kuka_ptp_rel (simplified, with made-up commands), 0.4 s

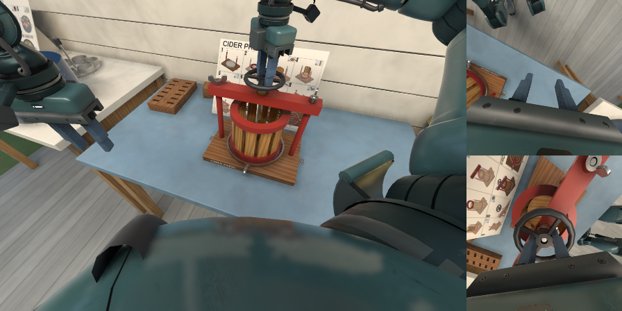R joints 122 55 -110 96 -71 95 130, 459 -299 1001, 0 0 -100, -100 2 0, 30. L joints 104 35 -89 102 -77 96 -142, 437 122 965, 0 -1 -100, 49 87 0, 46. Torso joints 298. Base. Head -26 51. Camera 96 -32 1221, 57 -28 -77, -43 -90 0

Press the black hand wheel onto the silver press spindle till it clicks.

R: PTP_REL {A1 1.71, A2 -0.50, A3 1.19, A4 -0.91, A5 1.22, A6 2.50, A7 0.06}
R: GRIP(20.5)
L: PTP_REL {A1 0.12, A2 0.35, A3 0.10, A4 0.59, A5 0.04, A6 -0.04, A7 0.25}
